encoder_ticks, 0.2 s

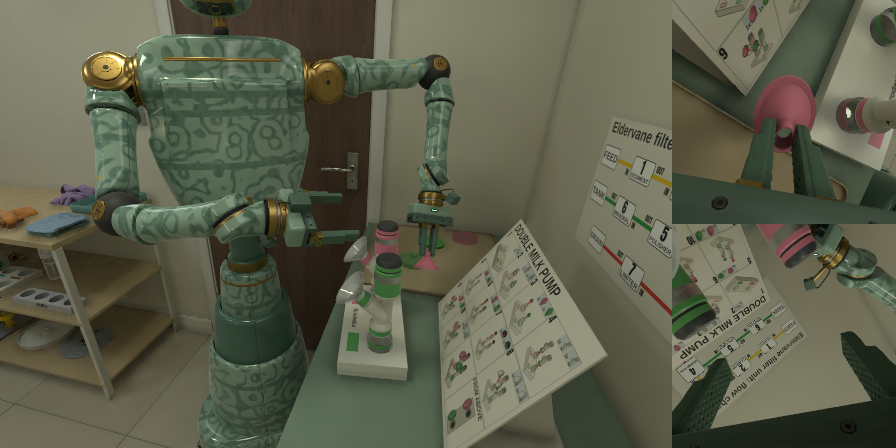R joints 38 4 -54 85 110 -52 152, 389 193 1112, -9 99 -13, -93 -4 37, 96. L joints 3 99 -60 113 -133 3 43, 282 457 939, 44 -23 -87, -17 -97 18, 16. Torso joints 465. Base. Camera 976 12 1366, -88 25 -40, 27 96 0
2479,2091,1431,3010,3305,1456,3774,96,2078,3173,1366,3335,534,2082,2533,16,465,0,0,2048

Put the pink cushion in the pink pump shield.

2427,2059,1468,3016,3402,1494,3804,96,2141,3168,1316,3296,501,1918,2437,12,465,0,0,2048
